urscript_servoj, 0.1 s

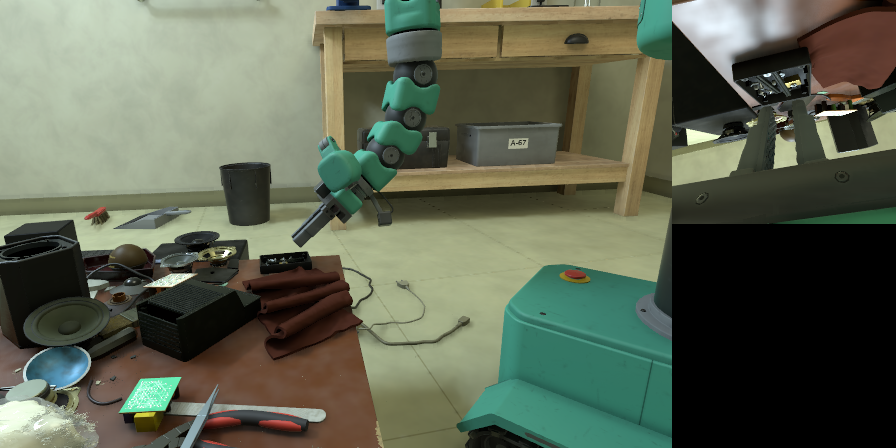R joints 9 30 -14 23 -33 -17 1, 584 227 55, 44 61 -66, -78 62 5, 17. Torso joints 78. Camera 57 726 286, 64 -72 -28, -76 -65 -3
servoj([0.1592, 0.5301, -0.2499, 0.4049, -0.5685, -0.3018, 0.0126])
rq_move(215)
set_torso([0.078])

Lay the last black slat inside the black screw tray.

servoj([0.1750, 0.5044, -0.2513, 0.4440, -0.5758, -0.3329, -0.0078])
rq_move(184)
